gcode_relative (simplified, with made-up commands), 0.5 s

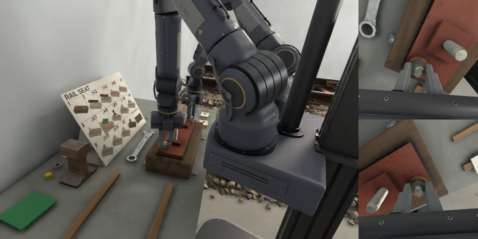R 390 -166 111, 0 0 -100, -6 -100 0, 23. L 337 114 110, 0 0 -100, -75 -66 0, 23. Base. Camera -42 660 514, 47 -78 -42, -84 -54 8

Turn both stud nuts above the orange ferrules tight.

T1 G91 G1 X-0.1 Y0.1 Z-0.3 A0.1 B-0.1 C-57.7 S0.1
T2 G91 G1 X-0.2 Y-0.3 Z-0.1 A0.2 B0.0 C-57.8 S0.0
